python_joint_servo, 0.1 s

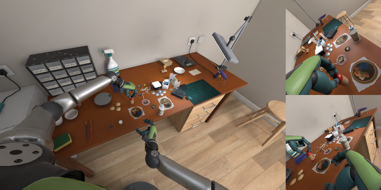R joints 31 11 -89 94 143 56 -25, 427 183 67, 31 84 -46, 94 -34 0, 56, tips 15 11 124, 24 82 125, 6 83 125, -10 40 66, -21 39 59. L joints 37 52 -41 81 77 -54 -30, 590 342 98, 0 1 -100, -77 64 1, 11, tips 16 -35 123, 24 -61 125, 6 -61 125, -10 -42 56, -22 -41 51. Camera 122 34 702, 62 29 -73, 42 -91 0
right.servo_j([0.537, 0.200, -1.545, 1.639, 2.499, 0.970, -0.438])
right.gripper.move(0.056)
right.move_thumb(0.015, 0.011, 0.124)
right.move_index(0.024, 0.082, 0.125)
right.move_middle(0.006, 0.083, 0.125)
right.move_ring(-0.010, 0.040, 0.066)
right.move_little(-0.021, 0.039, 0.059)
left.servo_j([0.642, 0.904, -0.716, 1.407, 1.349, -0.950, -0.516])
left.gripper.move(0.011)
left.move_thumb(0.016, -0.035, 0.123)
left.move_index(0.024, -0.061, 0.125)
left.move_middle(0.006, -0.061, 0.125)
left.move_ring(-0.010, -0.042, 0.056)
left.move_little(-0.022, -0.041, 0.051)

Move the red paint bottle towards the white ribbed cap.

right.servo_j([0.536, 0.200, -1.545, 1.639, 2.498, 0.971, -0.438])
right.gripper.move(0.057)
left.servo_j([0.571, 0.980, -0.743, 1.596, 1.296, -0.898, -0.362])
left.gripper.move(0.000)
left.move_thumb(0.018, -0.054, 0.115)
left.move_index(0.022, -0.051, 0.121)
left.move_middle(0.005, -0.052, 0.121)
left.move_ring(-0.010, -0.043, 0.056)
left.move_little(-0.021, -0.041, 0.052)
